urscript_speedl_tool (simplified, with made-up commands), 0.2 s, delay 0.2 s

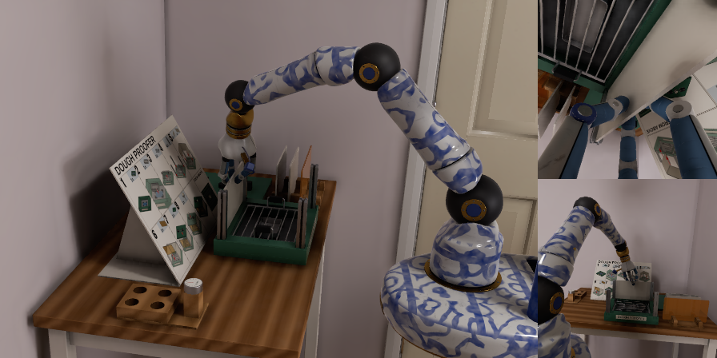R -62 613 1563, -6 93 36, -98 -11 14, 9, tips 0 -6 146, 13 9 147, -13 9 148. Base. Camera 767, 1 36 93, 100 -4 0

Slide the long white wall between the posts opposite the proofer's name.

speedl(in_tool([0.000, 0.000, 0.000, 0.00, 0.00, 0.00]), a=5)
rq_move(199)
set_thumb([0.000, -0.009, 0.000])
set_index([0.028, 0.012, -0.004])
set_middle([-0.025, 0.011, -0.004])
set_base([0.000, 0.000, 0.00])
